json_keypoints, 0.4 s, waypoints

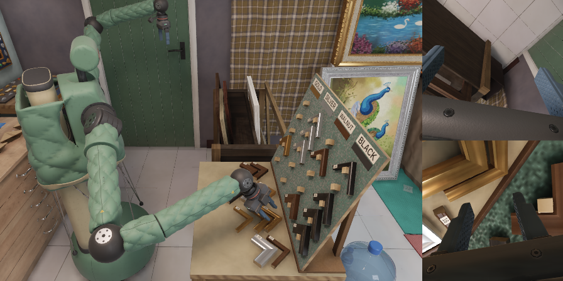R 570 -820 817, 52 -28 -80, 84 35 42, 48. L 608 376 1240, 0 0 -100, 0 100 0, 110. Base. Camera -27 -1444 1689, 40 75 -54, 88 -47 -1
{"right": {"points": [507.5, -786.0, 912.8, 542.0, -832.0, 802.1, 598.9, -808.4, 830.9]}, "left": {"points": [608.6, 376.1, 1360.4, 608.3, 441.3, 1240.5, 608.5, 311.3, 1240.3]}, "base": [0.0, 0.0, 0.000]}

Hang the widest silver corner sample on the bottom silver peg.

{"right": {"points": [484.5, -844.1, 926.5, 471.4, -864.2, 804.1, 536.3, -845.5, 813.1]}, "left": {"points": [609.1, 376.2, 1360.2, 608.8, 441.3, 1240.3, 608.9, 311.3, 1240.2]}, "base": [-0.1, 0.0, 0.000]}
